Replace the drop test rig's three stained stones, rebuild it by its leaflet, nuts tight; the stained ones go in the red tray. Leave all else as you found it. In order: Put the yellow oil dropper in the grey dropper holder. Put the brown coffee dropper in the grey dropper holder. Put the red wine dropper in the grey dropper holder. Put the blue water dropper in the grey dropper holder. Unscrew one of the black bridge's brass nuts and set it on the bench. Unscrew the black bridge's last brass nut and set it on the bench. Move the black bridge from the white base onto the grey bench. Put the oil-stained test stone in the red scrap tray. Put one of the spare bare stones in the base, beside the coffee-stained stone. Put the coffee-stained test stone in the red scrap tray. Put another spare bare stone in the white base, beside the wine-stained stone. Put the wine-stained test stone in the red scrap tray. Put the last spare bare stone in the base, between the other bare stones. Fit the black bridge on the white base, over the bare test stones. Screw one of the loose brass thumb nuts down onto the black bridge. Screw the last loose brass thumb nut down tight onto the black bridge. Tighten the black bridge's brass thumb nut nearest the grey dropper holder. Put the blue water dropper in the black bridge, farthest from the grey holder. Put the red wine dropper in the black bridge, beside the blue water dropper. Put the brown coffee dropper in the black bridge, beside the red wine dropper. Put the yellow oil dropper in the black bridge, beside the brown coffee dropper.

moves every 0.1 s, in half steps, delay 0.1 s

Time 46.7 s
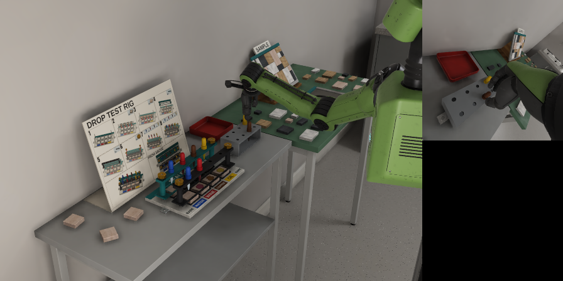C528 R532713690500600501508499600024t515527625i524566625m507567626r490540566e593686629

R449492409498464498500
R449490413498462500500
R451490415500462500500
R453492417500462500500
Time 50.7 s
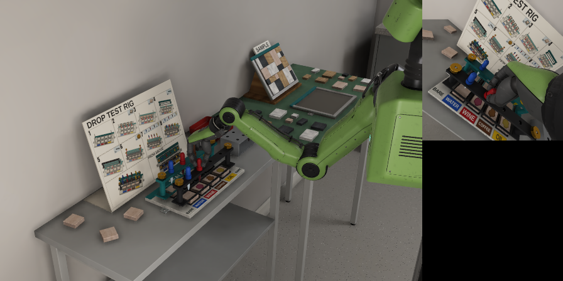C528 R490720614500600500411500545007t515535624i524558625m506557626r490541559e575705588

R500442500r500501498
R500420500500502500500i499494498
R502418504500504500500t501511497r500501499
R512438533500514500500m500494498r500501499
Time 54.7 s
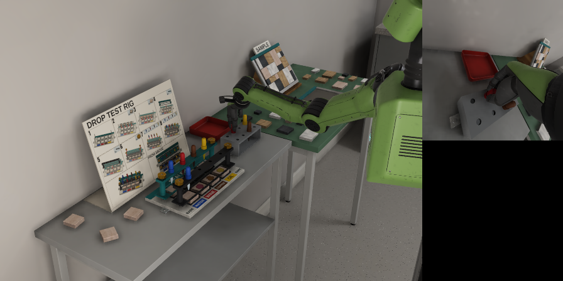C528 R522728695500600500485500599009t515534625i524558626m507557626r490543556e585685626

Rt500497500i500504500m500504500
Rt500493500i500507500m500508500r500499502
Rt500495500i500505500r500498506
R500500498r500497507
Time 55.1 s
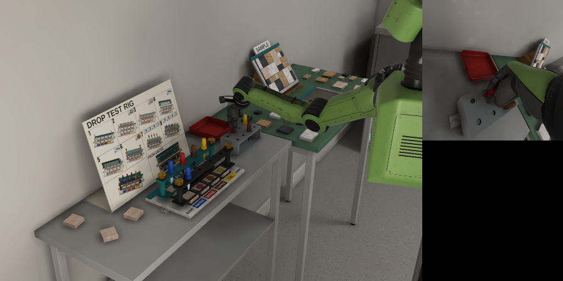C528 R522728695500600500485500599018t515530625i524563626m507562626r490543556e585685626

Rm500501500r500498506
Rr500500504
Rr500500503
hold
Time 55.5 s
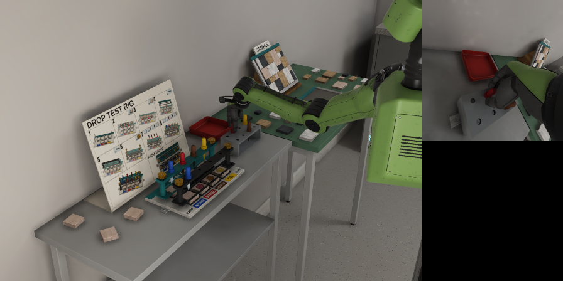C528 R522728695500600500485500599024t515527625i524566626m507567626r490540564e585685626

Rr500500501
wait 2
R498464502500502500500
R496430498500504500500
R487418475500500500500
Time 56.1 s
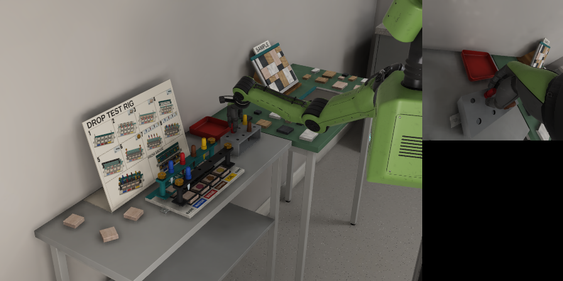C528 R521726695500600500485500599024t515527625i524566626m507567626r490540566e585684626

R477436445500492500500
R465460416500482500500
R458480399500474500500
R454490393500468500500
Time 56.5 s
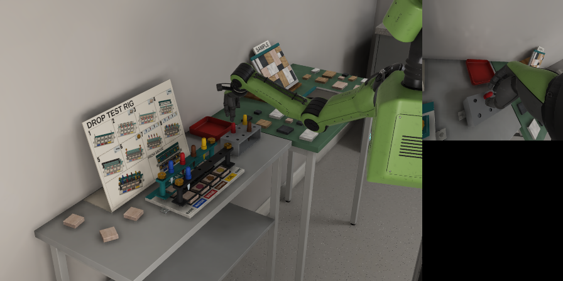C528 R517713685500600500481500598024t515527625i524566626m507567626r490540566e584685625

R452490393498466500500
R452490393498464500500
R450490391498462500500
R452490393500460500500
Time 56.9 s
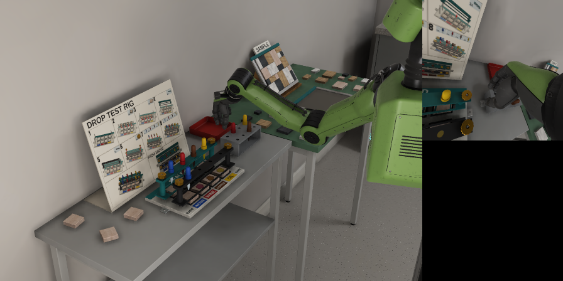C528 R508710664500600500458500591024t515527625i524566626m507567626r490540566e582692617

R452490395500460500500
R454490395498460500500
R454490397498460498500
R454490399500460500500
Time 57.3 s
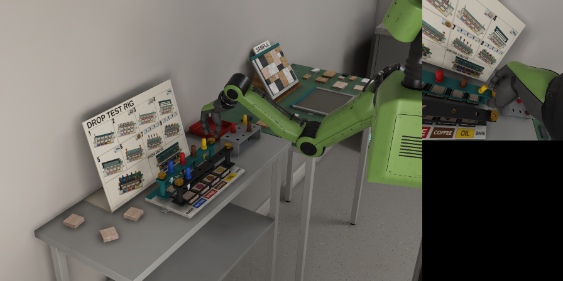C528 R499709642500600500435500576024t515527625i524566626m507567626r490540566e577697607

R454490397500460500500
R456490397500460500500
R456490397500460500500
R456490397500460500500
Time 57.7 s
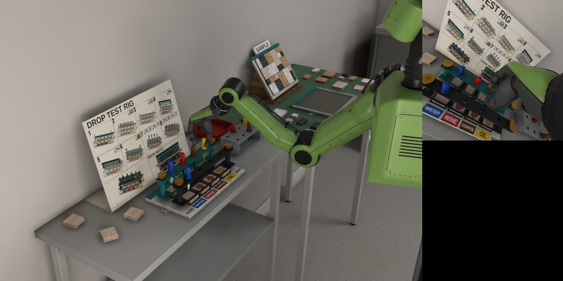C528 R490706622500600500416500554024t515527625i524566626m507567626r490540566e570699595

R458496401498462500500
R468526424498472500500
R481558453498482500500
R491574477
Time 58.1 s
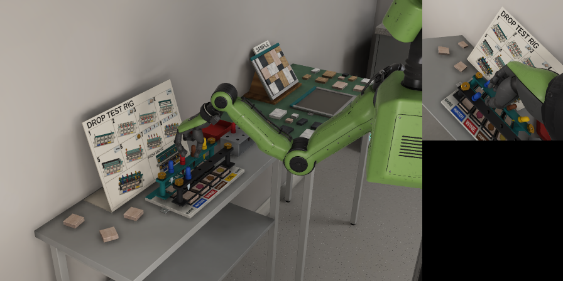C528 R482707603500600500405500531024t515527625i524566626m507567626r490540566e564698583

R496566492
R500540498
hold
hold
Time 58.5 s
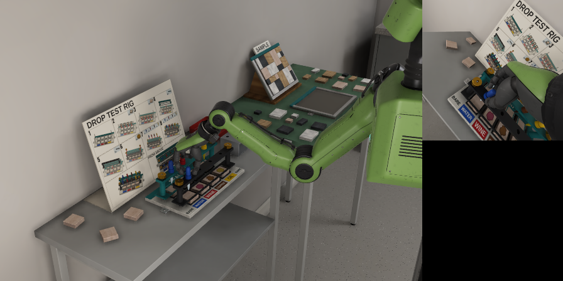C528 R481719601501600500404501528024t515527625i524566626m507567626r490540566e568702580

R500500500
Rt500506500i500495500m500495500
Rt500507500i500494500
Rt500507500i500493500m500494500
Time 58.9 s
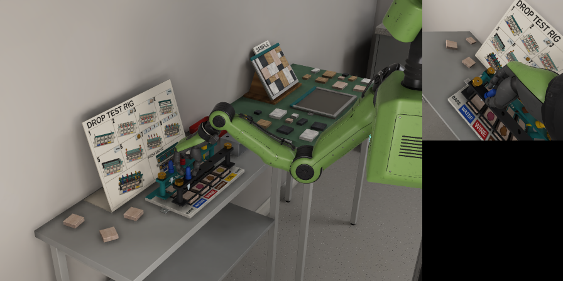C528 R481720601500600500404500528019t515530625i524564626m507564626r490540566e568702580

Rt500506500i500493500m500494500
Rt500506500i500493500m500494500
Rt500503499i500497499m500499499
Rt500508497i499497498m499497498r500500499
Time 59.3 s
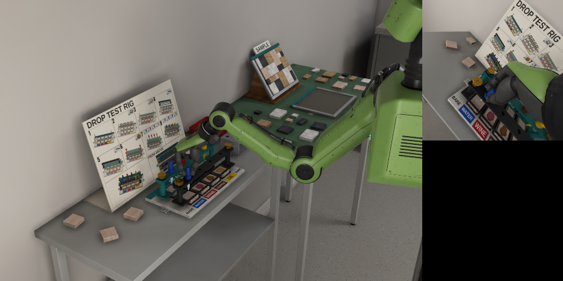C528 R481719601500600500404500528009t515534626i524557627m507559626r490540566e568702580

Rt501513495i499496497m499496497r500500497
Rt501514495i498494498m500494497
Rt501512496r500500497
Rr500500497
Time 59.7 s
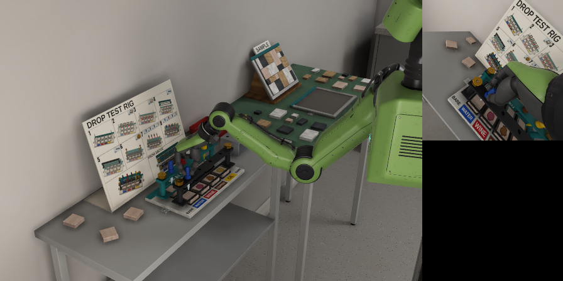C528 R481720601500600500404500528007t515537624i524558626m506559625r490540563e568702580

hold
Rr500500497
R500496500
R500470500r500501497
R500440500
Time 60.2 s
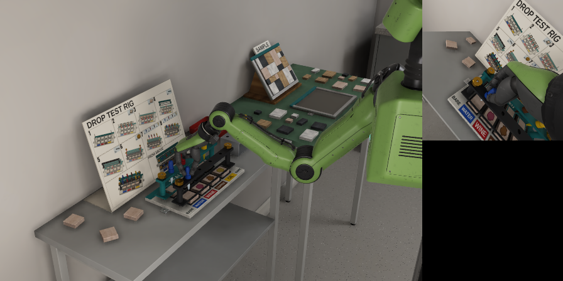C528 R481719601500600500404500528007t515537624i524557626m507559625r490540559e568702580

R500418500
R504416506500502500500r500501499
R520436535500514500500
R536466566500526500500
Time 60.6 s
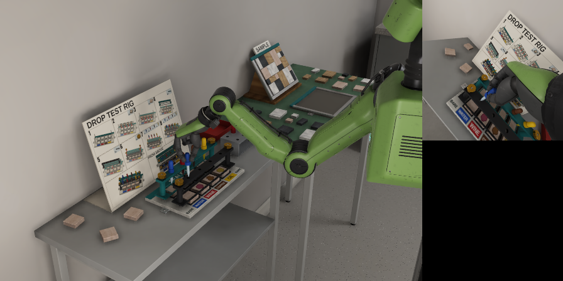C528 R481705601500600500404500528007t515537624i524557626m507559625r490541557e563698582

R547490587500536500500r500501499
R549500591500538500500
R549504589500538500500
R549504589500538500500
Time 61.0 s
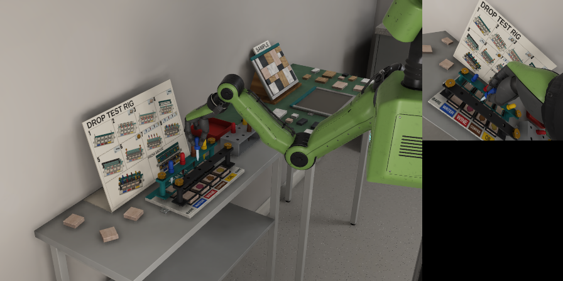C528 R490701616500600500413500549007t515537624i524557626m507559625r490543556e567697592

R549504589500540498500
R549504589500540498500
R547504587500538500500
R547504585502538500500
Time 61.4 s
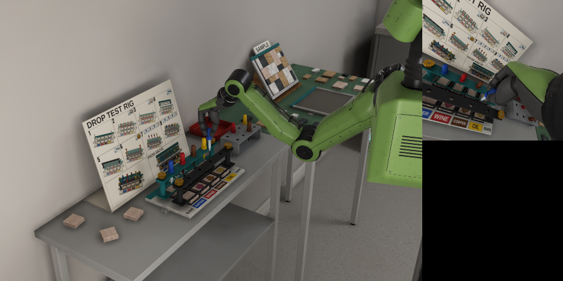C528 R499702634500600499429501571007t515537624i524557626m507559625r490543556e574697604

R547502585502538500500
R549502585500540500500
R549502585500540500500
R549504585500538498500
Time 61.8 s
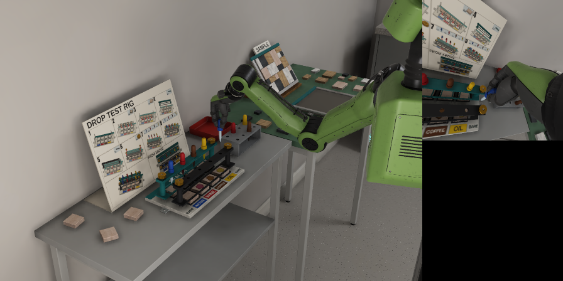C528 R508703651500600500451500587007t515537624i524557626m507559625r490543556e581694614

R549504587500538498500
R549504587500538500500
R549514587502536500500
R546528579502532500500
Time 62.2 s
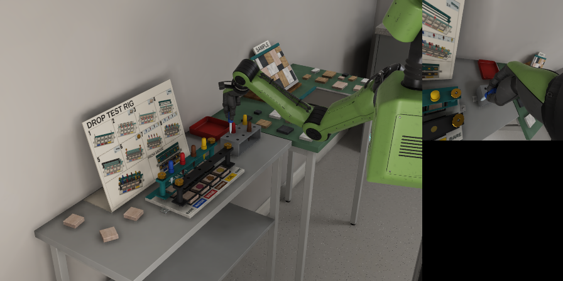C528 R518704669500600499477501597007t515537624i524557626m507559625r490543556e586689622

R531550552
R513562521
R504546500
R500518498
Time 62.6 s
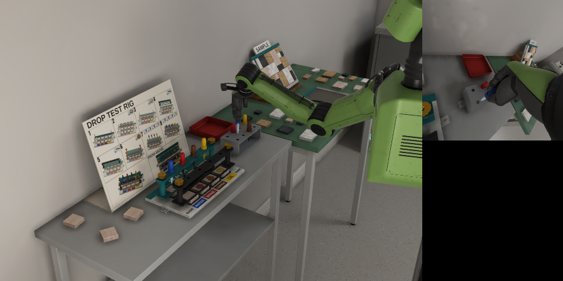C528 R524713680500600500491500600007t515537624i524557626m507559625r490543556e590689625

hold
hold
R500510500
R498524500500498500500
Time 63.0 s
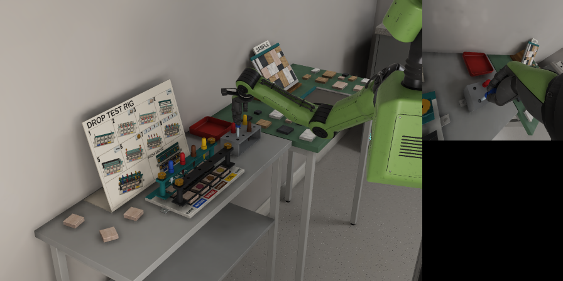C528 R524715680500600500491500600007t515537624i524557626m507559625r490543556e591690625

R498538498500496500500
R500546496500496500500
R500550496500494500500
R500546498
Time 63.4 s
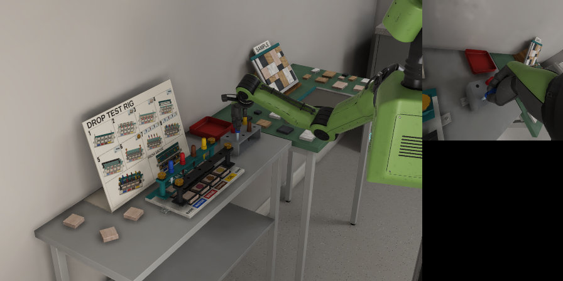C528 R524722680500600500489500599007t515537624i524557626m507559625r490543556e592692623

R500530498500496500500
hold
hold
hold
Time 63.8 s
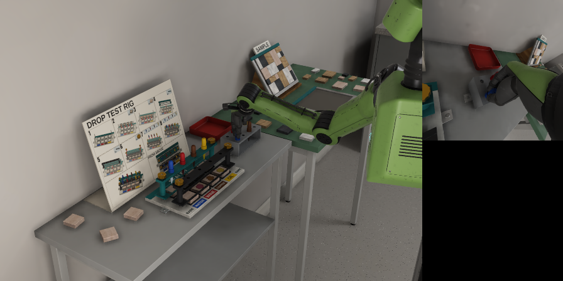C528 R524728680500600500486500599007t515537624i524557626m507559625r490543556e593694622

Rt500505499i500497499m500497499
Rt500501500i500499500m500499500
Rt500499500i500502500m500502500
Rt500498500i499503500m500503500
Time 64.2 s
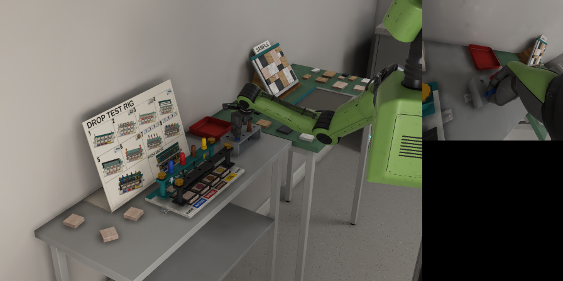C528 R524728679500600500486500599008t515535625i524557626m507559625r490543556e593694622

Rt500497500i500504500m500504500
Rt500493500i500509500m500507500r500499502
Ri500507500m500505500r500499505
Ri500504500m500502500r500499505
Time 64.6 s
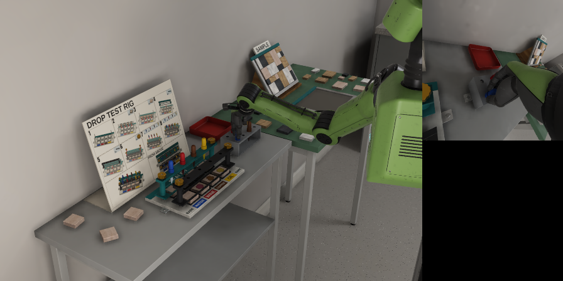C528 R524728679500600500486500599018t515531625i524563626m507565625r490542556e593694622

Rr500499506
Rr500499505
Ri500499500r500499504
hold
